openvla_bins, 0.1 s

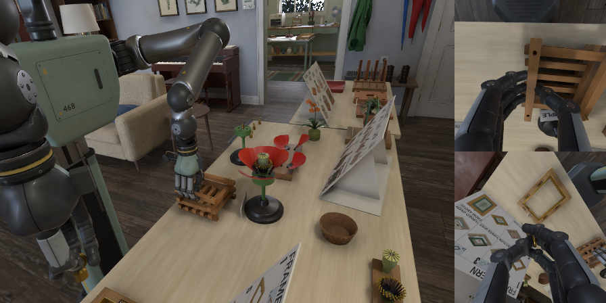R -207 149 357, 8 88 47, -43 -39 81, 0, tips 0 0 143, 23 -4 143, 0 8 146, -23 -6 143. L -109 133 857, 6 89 44, 48 -42 77, 10, tips 0 15 145, 23 -12 146, 0 -12 147, -23 -12 147. Base. Camera 607, -7 -88 -48

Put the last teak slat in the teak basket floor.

128 128 128 128 128 128 1 128 128 128 128 128 128 128 128 128 128 128 128 128 130 130 128 128 128 0 128 128 128 128 128 128 128 128 128 128 128 128 128 128 128
